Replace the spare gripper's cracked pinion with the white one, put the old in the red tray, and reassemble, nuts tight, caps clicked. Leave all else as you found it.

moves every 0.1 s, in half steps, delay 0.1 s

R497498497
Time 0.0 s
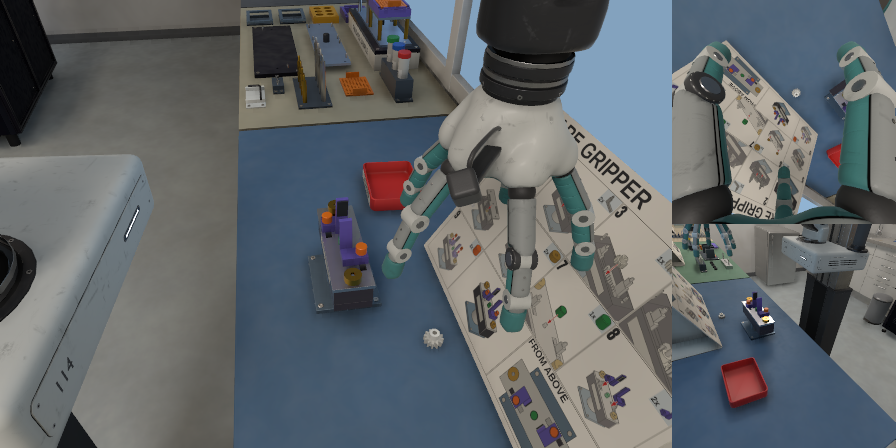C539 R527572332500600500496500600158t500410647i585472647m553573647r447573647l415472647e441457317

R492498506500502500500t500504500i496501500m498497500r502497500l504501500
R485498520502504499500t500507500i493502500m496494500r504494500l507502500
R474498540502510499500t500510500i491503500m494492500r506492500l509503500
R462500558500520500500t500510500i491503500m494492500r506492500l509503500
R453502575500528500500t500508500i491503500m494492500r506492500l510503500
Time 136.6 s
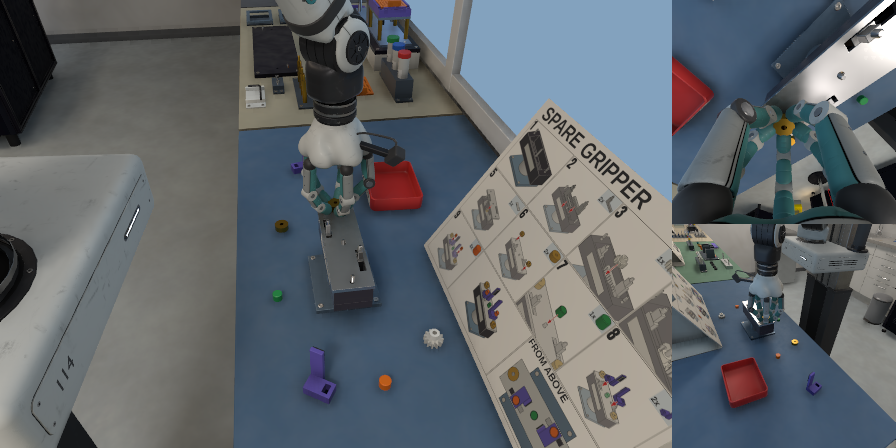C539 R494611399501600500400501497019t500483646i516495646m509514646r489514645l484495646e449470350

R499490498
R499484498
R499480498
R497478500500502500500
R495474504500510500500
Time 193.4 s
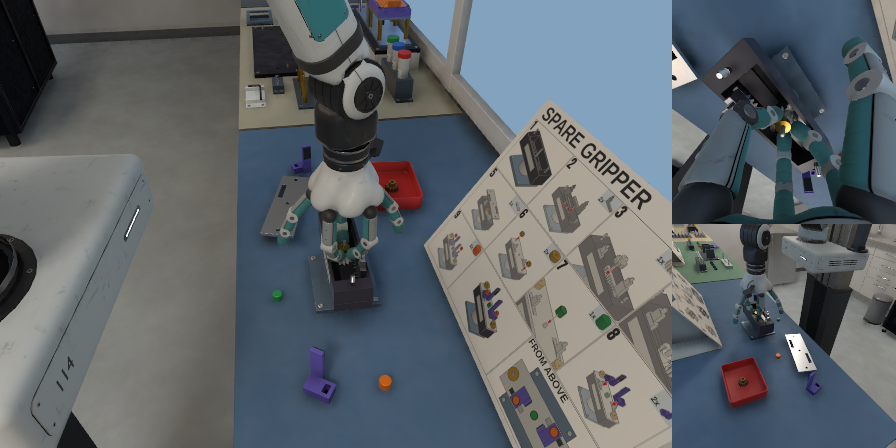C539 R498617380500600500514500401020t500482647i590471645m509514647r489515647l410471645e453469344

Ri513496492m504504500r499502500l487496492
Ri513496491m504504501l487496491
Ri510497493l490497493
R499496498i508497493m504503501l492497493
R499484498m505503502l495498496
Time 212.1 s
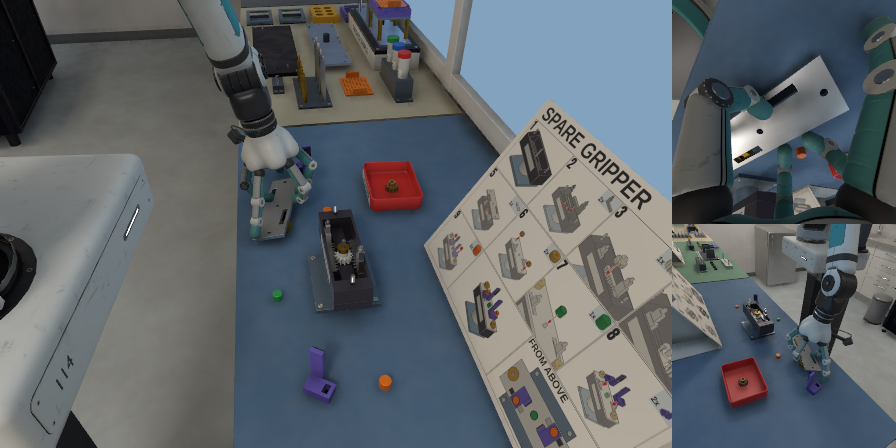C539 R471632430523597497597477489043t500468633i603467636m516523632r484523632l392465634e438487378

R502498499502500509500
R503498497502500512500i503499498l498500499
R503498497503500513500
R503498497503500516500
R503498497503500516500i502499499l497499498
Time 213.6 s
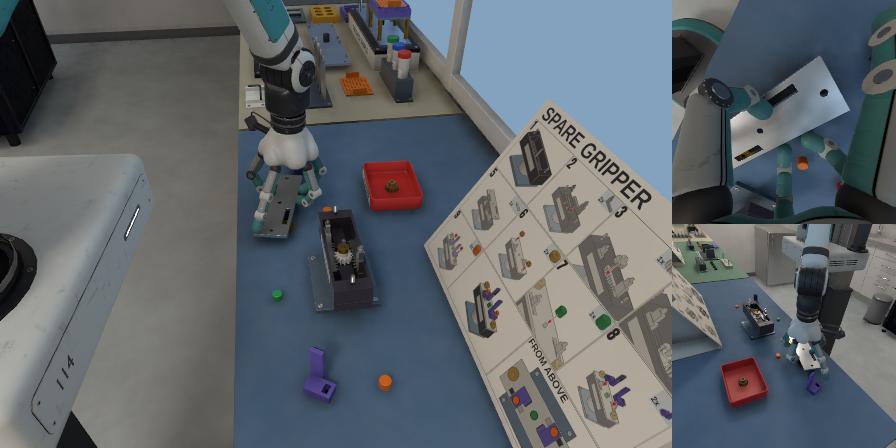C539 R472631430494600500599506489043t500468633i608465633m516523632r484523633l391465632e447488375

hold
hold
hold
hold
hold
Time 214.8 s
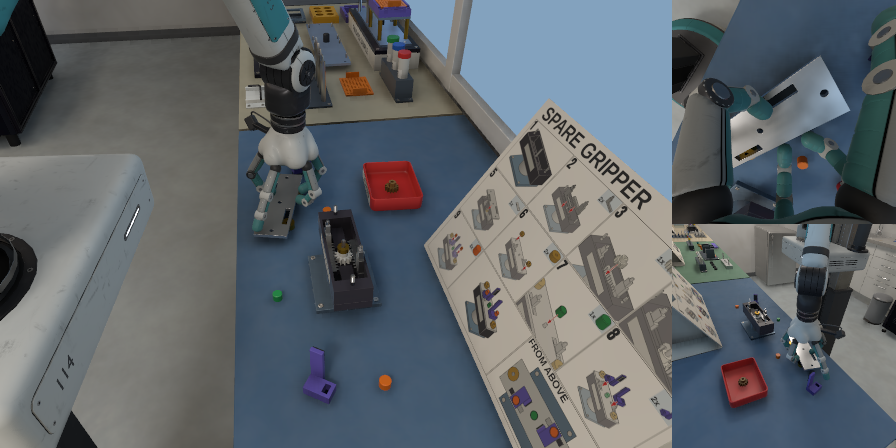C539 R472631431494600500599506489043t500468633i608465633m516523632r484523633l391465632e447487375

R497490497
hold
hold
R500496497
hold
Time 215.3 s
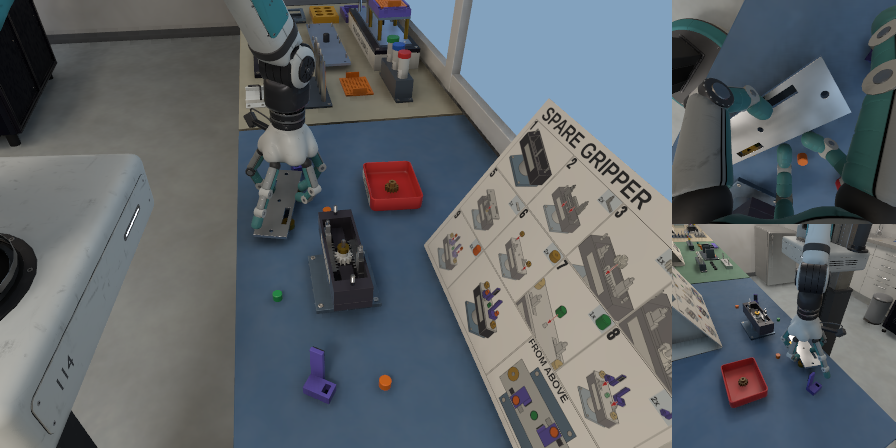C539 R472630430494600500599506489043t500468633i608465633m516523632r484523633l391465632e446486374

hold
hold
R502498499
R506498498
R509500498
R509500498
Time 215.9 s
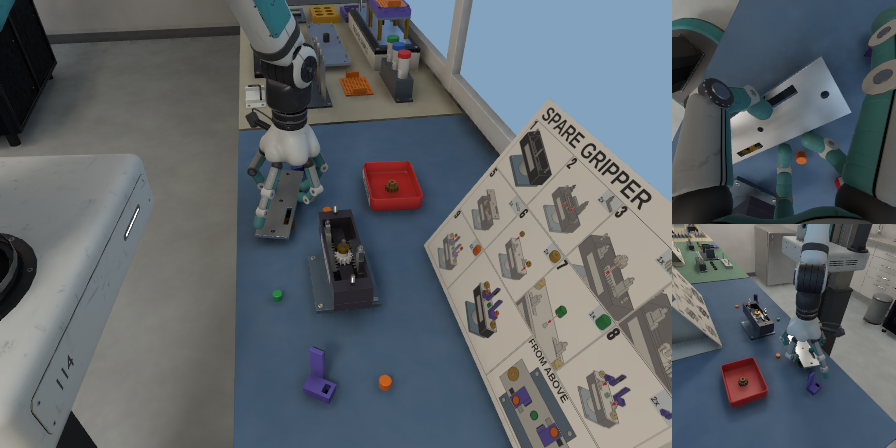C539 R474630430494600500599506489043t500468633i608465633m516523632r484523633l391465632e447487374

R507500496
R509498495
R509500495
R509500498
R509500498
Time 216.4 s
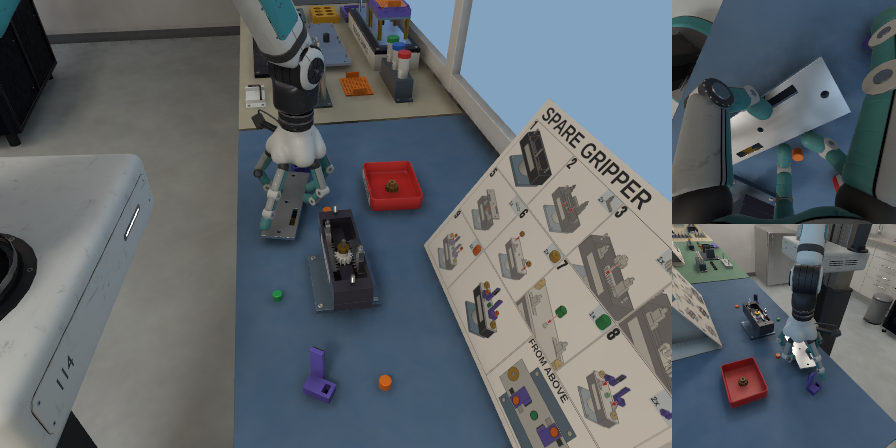C539 R476630430494600500599506489043t500468633i608465633m516523632r484523633l391465632e449488374

R507498496
R505498496
hold
hold
hold
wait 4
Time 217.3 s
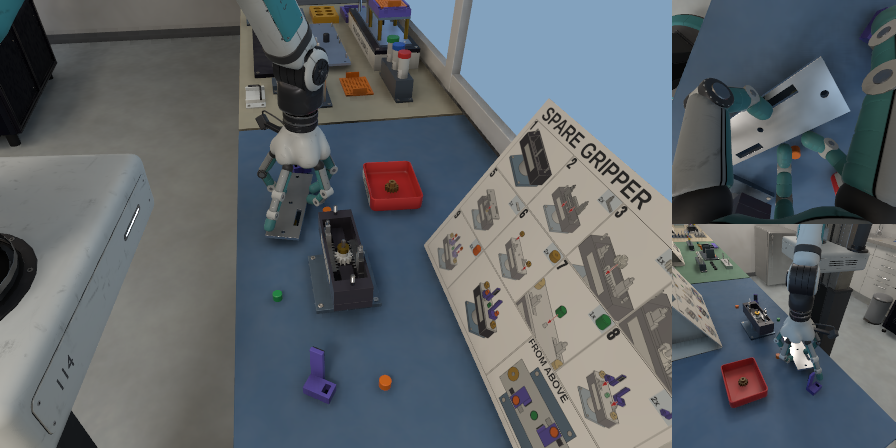C539 R478630430494600500599506489043t500468633i608465633m516523632r484523633l391465632e449488374

hold
R499498498501500502500
hold
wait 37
R500498497
R503500497
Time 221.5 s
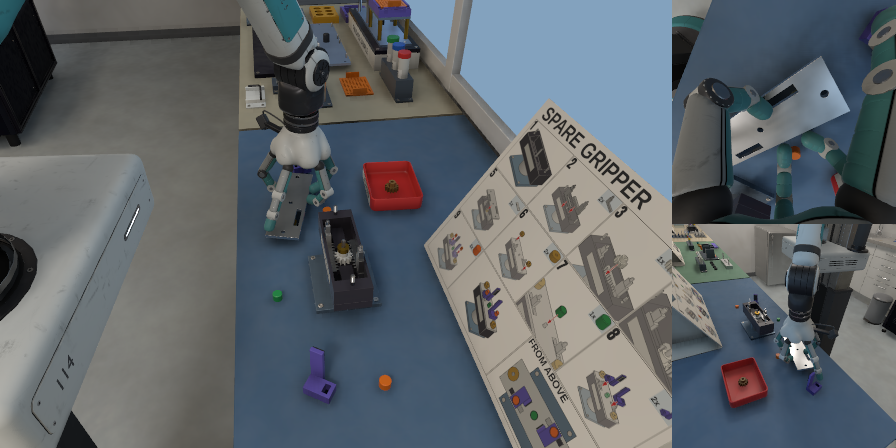C539 R478631430494600500599506489043t500468633i608465633m516523632r484523633l391465632e450488374

R502502499
R499504498
R499502498
R499502498
hold
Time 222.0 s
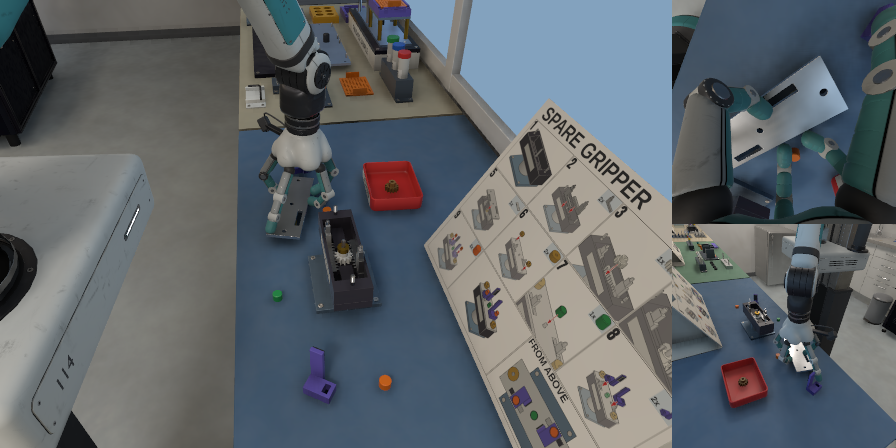C539 R478632430494600500599506489043t500468633i608465633m516523633r484523632l391465632e450489374

hold
Rt500504498i502500498m500497499r500498499l501500501
Rt500501500i501500499m500499500r500499500
Rt500500501i500500501m500501500r500501500l500500499
Rt500499501i499500501m501501500r499501500l500500499
Rt500499500l499500499
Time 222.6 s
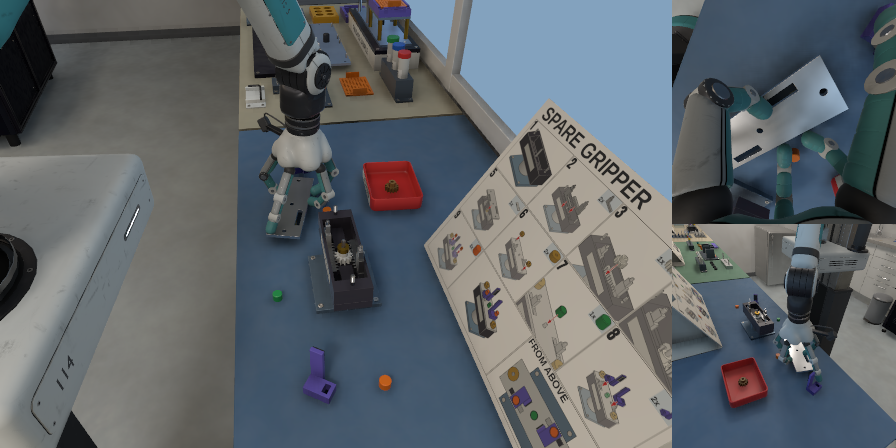C539 R478632430494600500599506489044t500468634i610464632m516523633r484523632l392466633e450489374

Rt500499501i501500499m501501500r499501500
Rt500496504i501499498m502503501r498503501
Rt500495505i502499498m502504502r498504502
Ri503499497m502503502r498503502
Rt500497501i502499498
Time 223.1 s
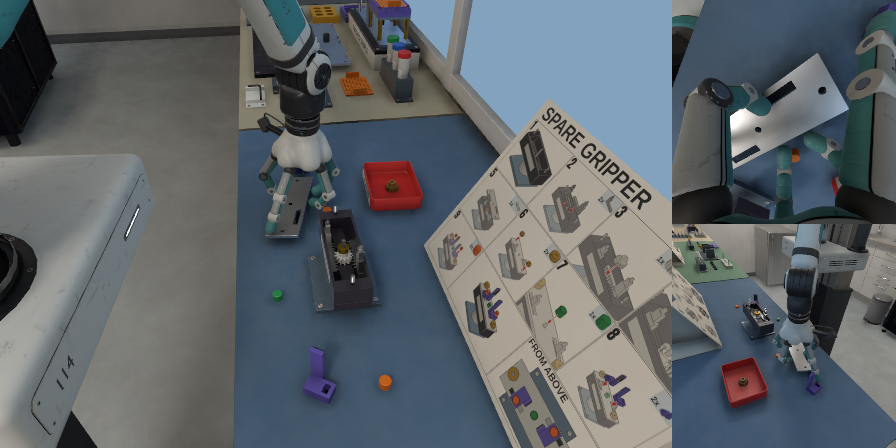C539 R478632430493600500599507489052t500463638i605465636m519527634r482527634l390465632e450489374

Rt500499499i503499497
Rt500502496
Rt500502499
Rt500500502
hold
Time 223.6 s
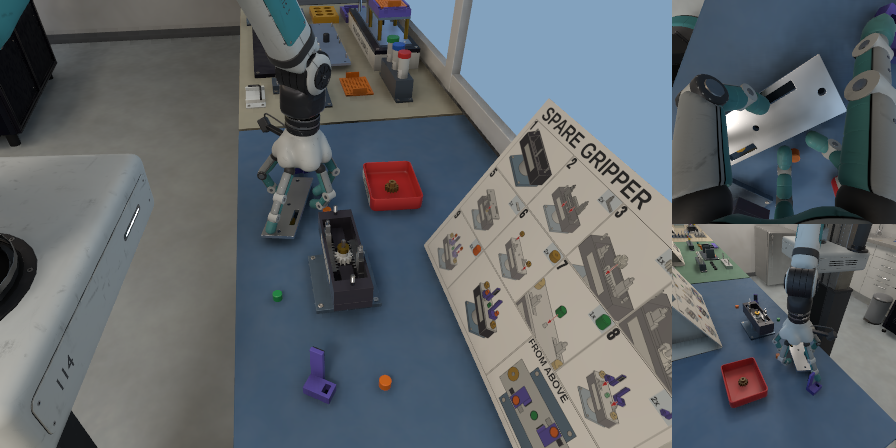C539 R478632430494600500599506489053t500463636i604466637m519527635r481527635l390465632e450489374

Rt500500502
Rt500501500
hold
Rt500503498
Rt500504497
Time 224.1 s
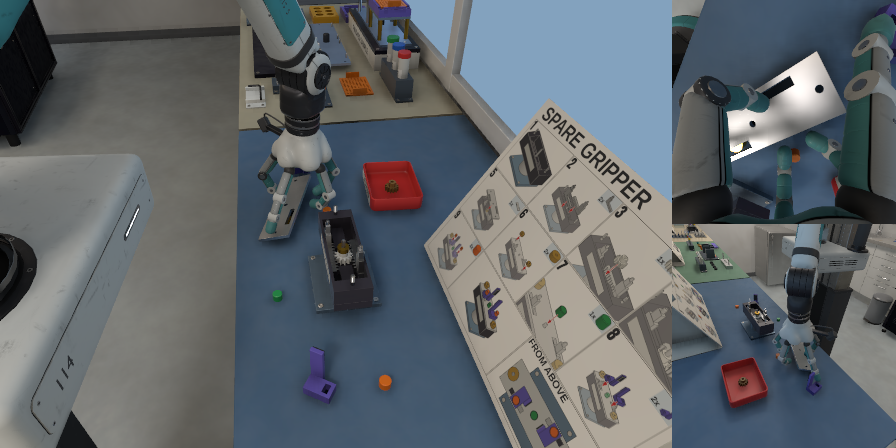C539 R478632430493600500599507489054t500462639i604466637m519527635r481527635l390465632e450489374

Rt500504496
hold
Rt500502498
hold
hold
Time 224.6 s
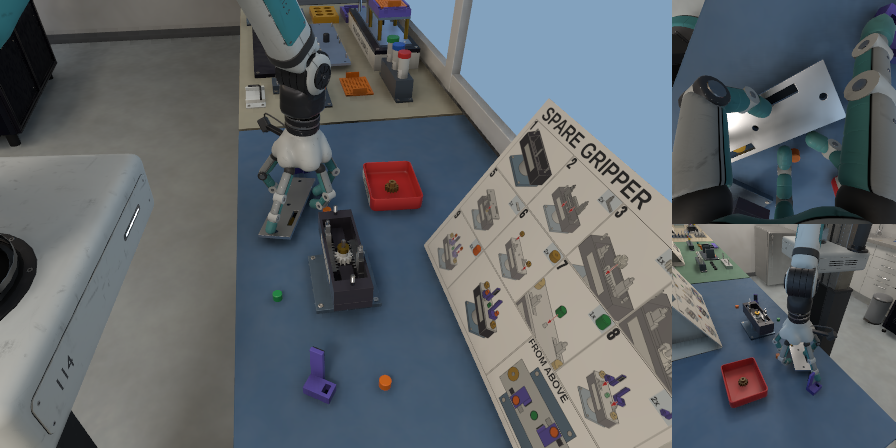C539 R478632430494600500599507489051t500467634i604466637m519527635r481527635l390465632e450489374

hold
Rt500499500
hold
hold
Rt500497504
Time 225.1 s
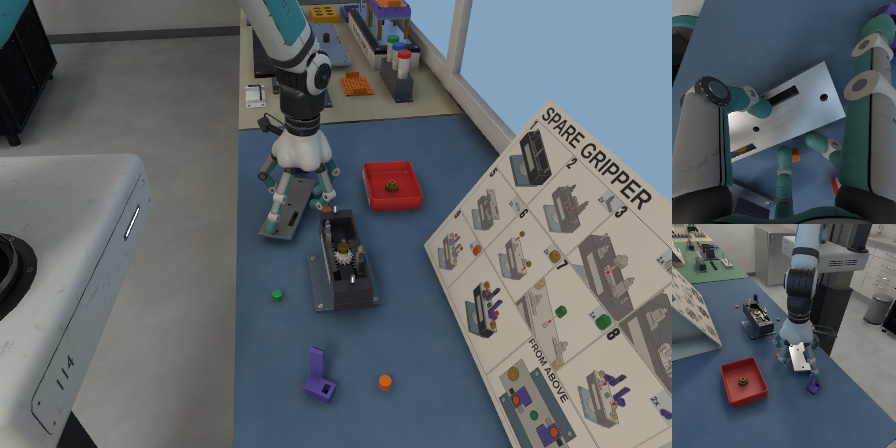C539 R478632430494600500599506489051t500466634i604466637m519527635r481527635l390465632e450489374

Rt500496505
hold
Rm501501501r499501501
Rt500502499i505499496m502502503r498502503l499499499
Rt500502498
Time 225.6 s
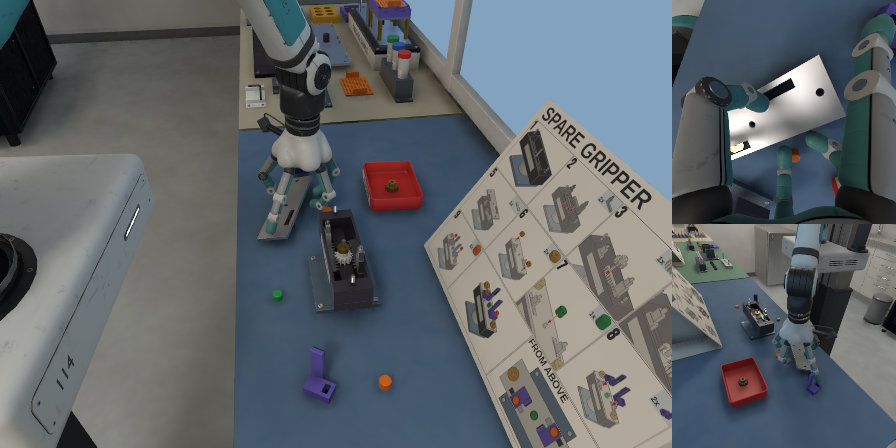C539 R478632430494600500599507489055t500462639i604466637m520528635r480528635l390465632e450489374

Rt500502498
Rt500502498i504499496
Rt500502498
Rt500502498i504498496
Ri504498496
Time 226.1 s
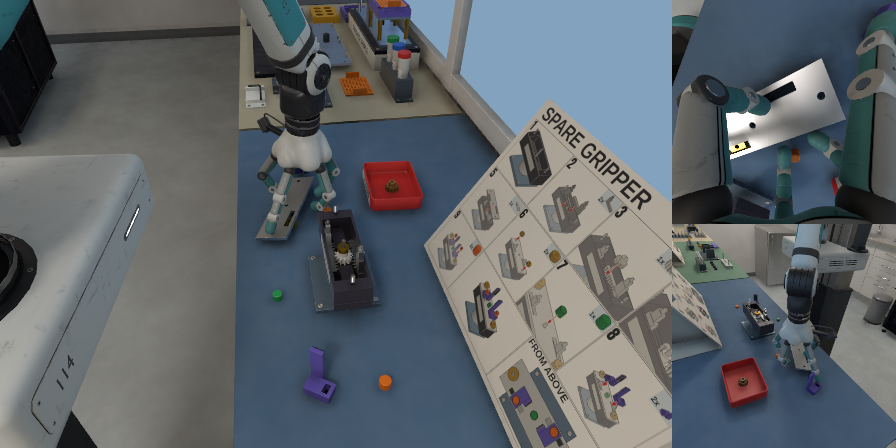C539 R478632430494600500599506489056t500465636i606466635m521530637r479530637l390465631e450489374

hold
hold
hold
Rt500501500
Rt500500502i504499496
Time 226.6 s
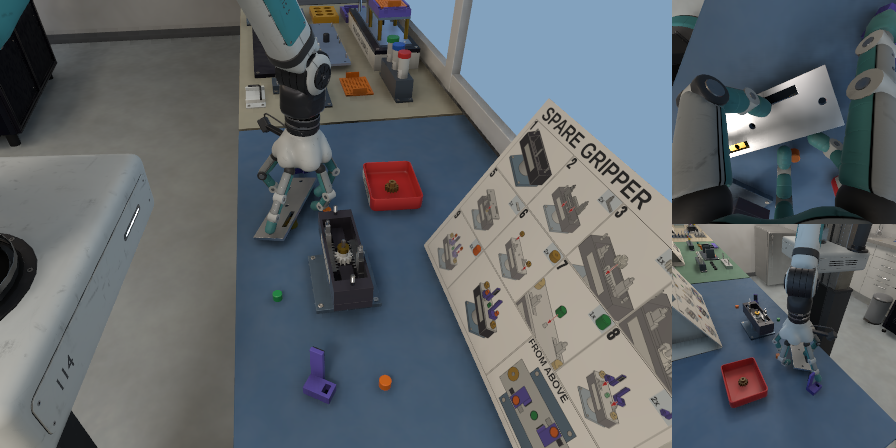C539 R478632430494600500599506489055t500466635i606465635m521530637r479530637l390465631e450489374

Rt500498503i506498495l499500499
R499494498
R499490498t500497502i506498495
R499482498l499499499
R497474497t500500499i502500498l499499499
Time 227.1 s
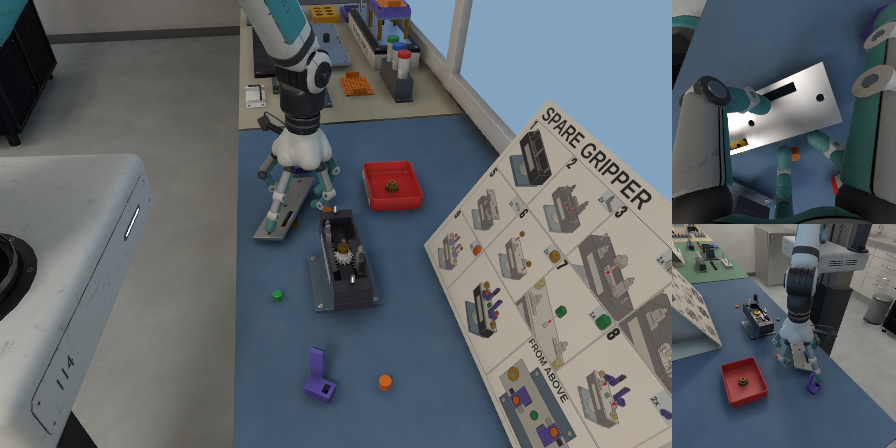C539 R478631430493600500599507489057t500464638i611463631m521530637r479530637l389464631e450488374

R497468497l499499499
R497464497500500497500
R499458498499500496500l499500499
R497454497499500493500
R499450498501500492500
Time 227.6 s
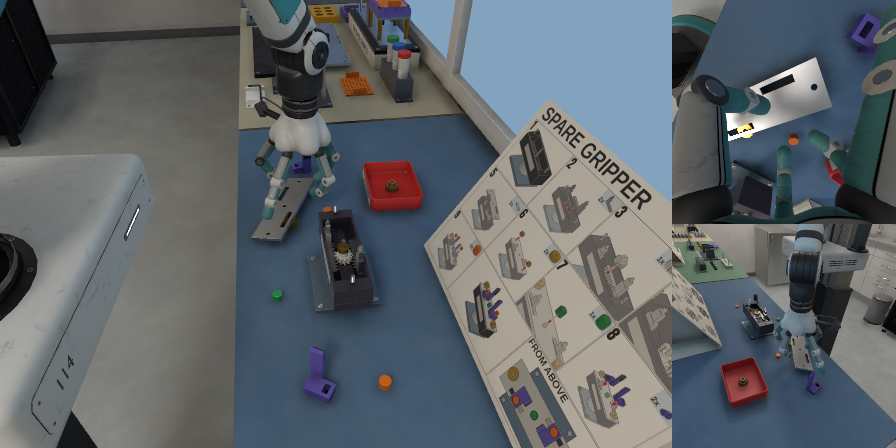C539 R478621430496600500599504489056t500464637i613464629m521530637r479530637l388464629e446482369

R499458498499500493500
R499478498
R499494498
R499498498
hold
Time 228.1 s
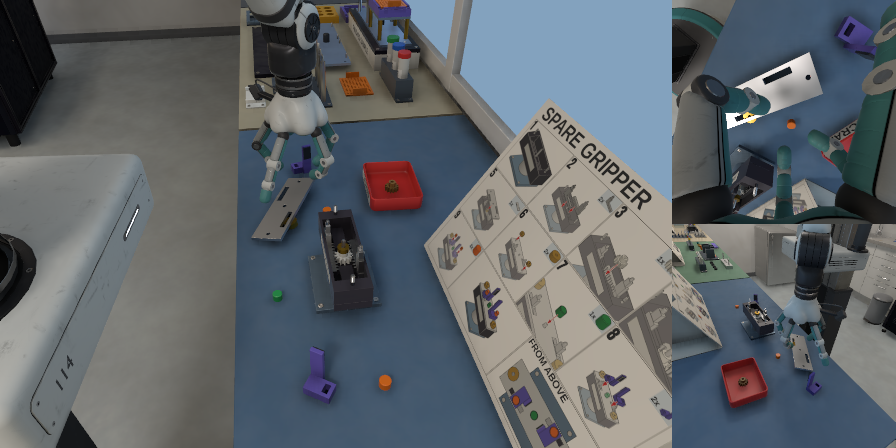C539 R478615430500600500599500489056t500464637i613464629m521530637r479530637l387464629e444479367

Rt500499502m501501501r499501501
Rt500488507m506508506r493508506
Rt500470511m517524511r483524511
Rt500460509m523532509r477532509
Rt500461502m522530503r479530503
Rm516522498r484522498
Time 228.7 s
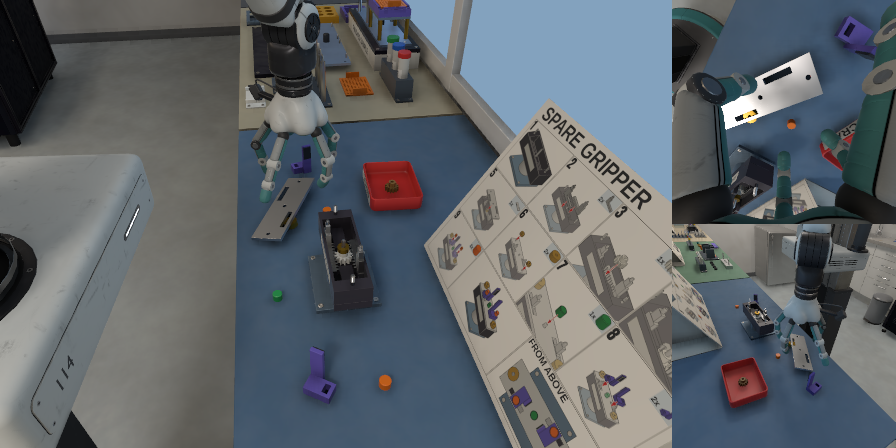C539 R478615430500600500599500489125t500428649i613464629m541557649r459557649l387464629e444479367

Rt500488497
hold
hold
hold
R496498498t500501501
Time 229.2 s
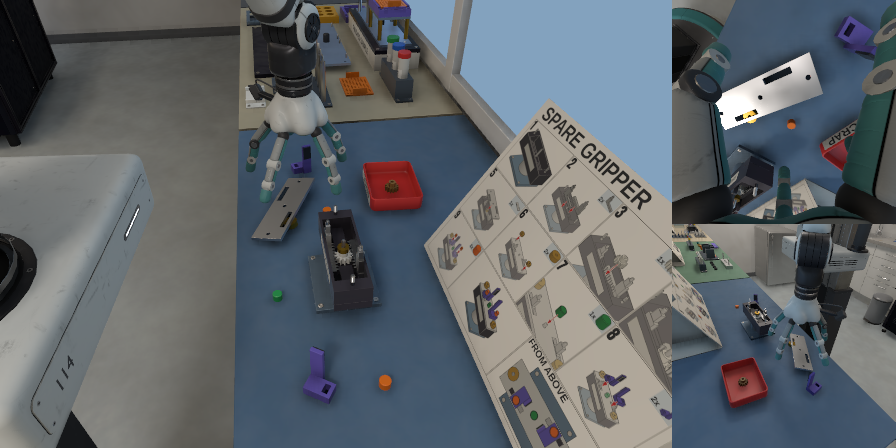C539 R478615430500600500599500489158t500410646i613464629m553573647r447573647l387464629e444479367

R483496496502508499500t500508501m498497500r502497500
R471496493502516499500t500512500m496494500r504494500
R464504491500522500500t500511500m494492500r505492500
R465516493500526500500t500508499m494492499r506492499
R478526495500520500500t500506500m494492500r506492500
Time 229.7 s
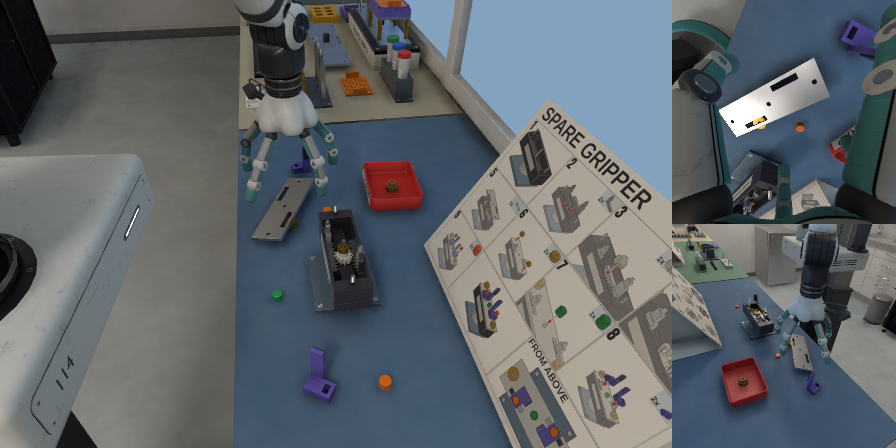C539 R472616429500600500597500476143t500423647i613464629m547565647r452565647l387464629e441477367

R489528496500510500500t500504500m494492500r506492500
R497516497t500504500m494491500r506491500
Rt500505500m494491500r506491500
R500498497t500507500m494491500r506491500
Rt500508500m494491500r507491500
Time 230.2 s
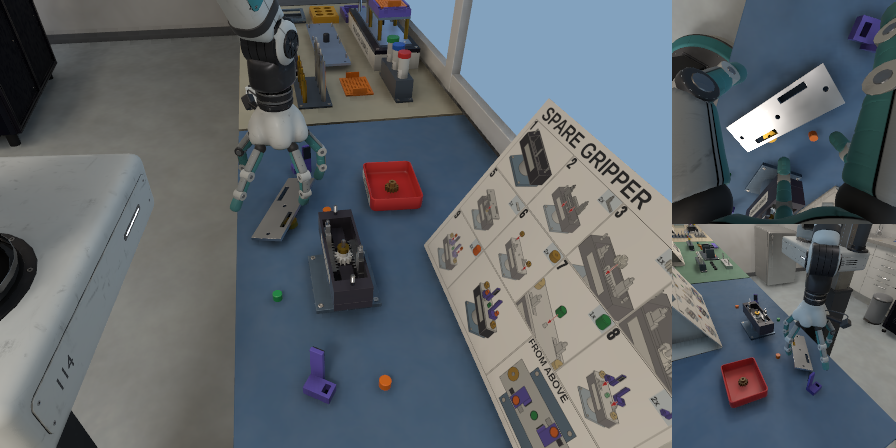C539 R470620428500600500595500469116t500431647i613464629m538552647r462552647l387464629e441479369

Rt500508500m493491500r507491500
Rt500508500m493491500r507491500
Rt500508500m494492500r506492500
Rt500507500m497496500r503496500
Rt500508500m498497500r502497500
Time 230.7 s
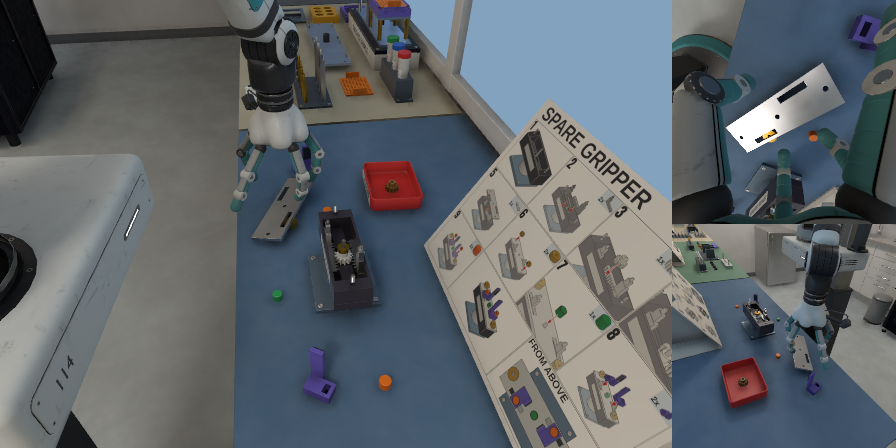C539 R470620428500600500595500469086t500444647i613464629m529539647r472539647l387464629e442479369

Rt500505500
Rt500505500
Rt500502499m498498499r501498499
Rt500509498i497501503m495493498r505493498l502500502
Rt500503500i501500500m500500499r500499500l500499500
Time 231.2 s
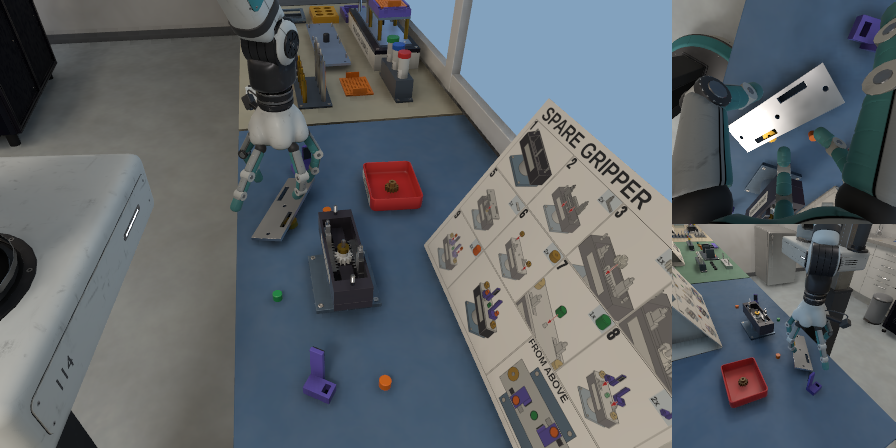C539 R470620428500600500595500469074t500453646i612464630m526535646r474535646l388464629e442479369

R500506497499500493500m501502501r499502501
R500512497498500486500r498503501l499500499
R500516497499500483500
R502516499499500480500
R502516499499500480500
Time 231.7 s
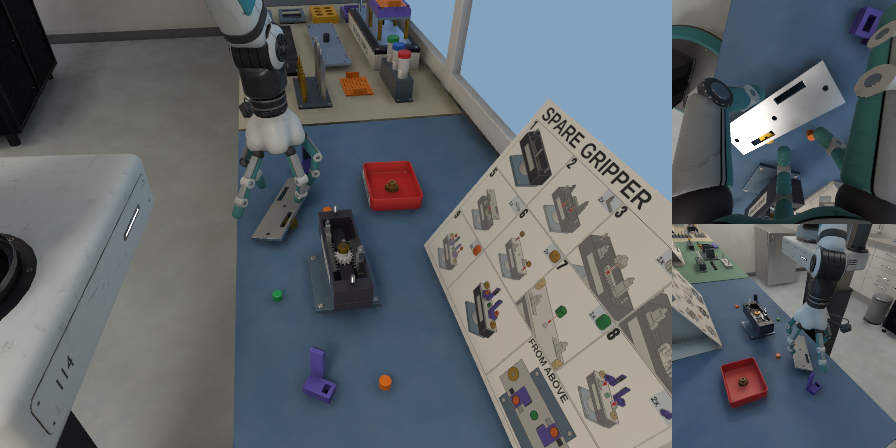C539 R471624428512599499594488469075t500454647i612464630m527537647r473537647l387463629e439480371

R499514498500500482500
R499508498501500489500
hold
hold
R502504499
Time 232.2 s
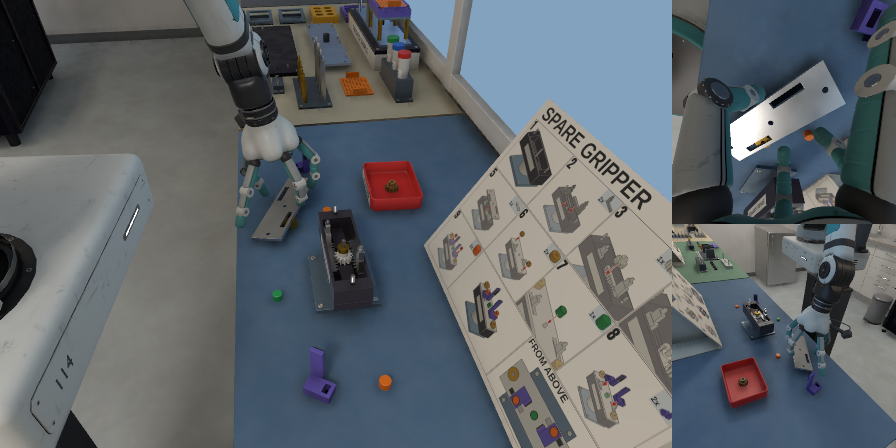C539 R472626428521598499593480469075t500454647i612464630m527537647r473537647l387463629e437481373

R503510497
R505512496
R504512499
R503512497
R503510497
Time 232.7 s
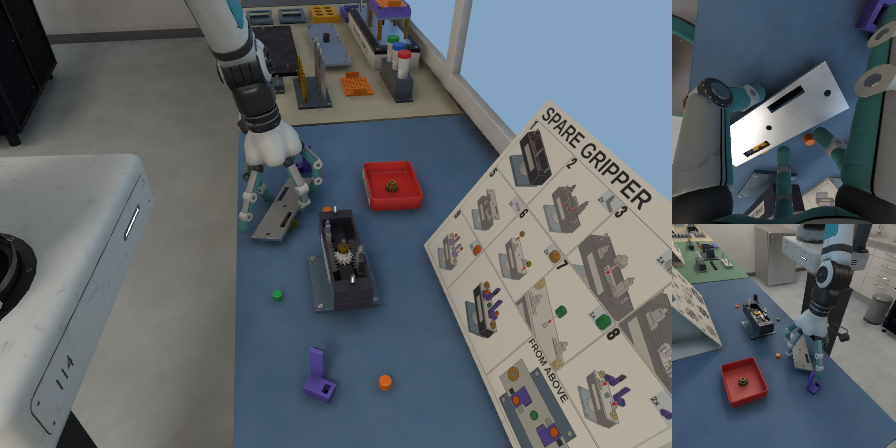C539 R473630428521598499593480469075t500454647i612464630m527537647r473537647l387463629e439484375

R500504497
hold
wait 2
Rt500508500i502499498m497495500r503496500l499500499
hold
Rt500507500i502499498m497495500r503496500
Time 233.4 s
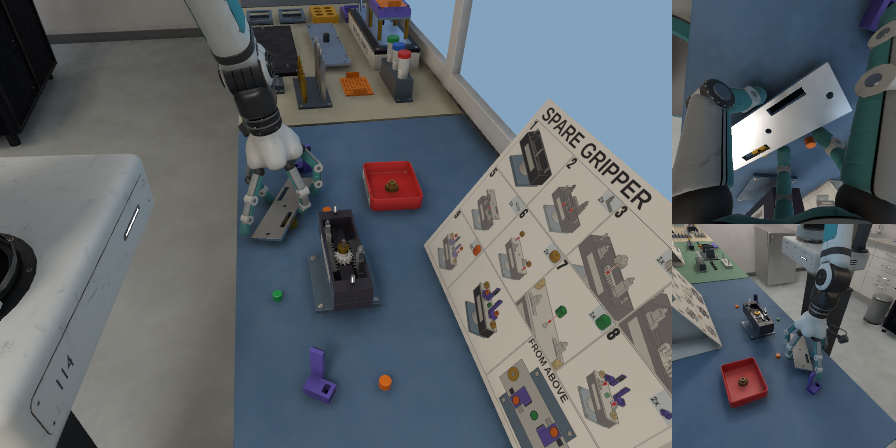C539 R473630428521598499593480469067t500460647i613464629m525534647r475534647l386463628e439484375

Rt500505500i502499498m497496500r503496500
Rt500506499i502499498m497495499r503496500
Rt500508499i502499497m496494499r503495500
Rt500510498i502499497m496493498r503495499
Rt500511497r504493498
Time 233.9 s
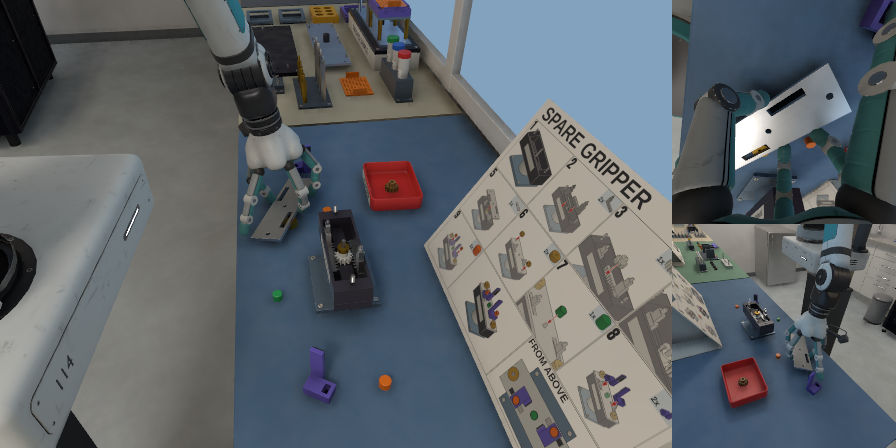C539 R473630428521598499593480469063t500462648i614463628m523533647r477533648l386463628e439484375

Rt500512496i503499497m498492498
Rt500511495i503499497r503492498
hold
hold
hold
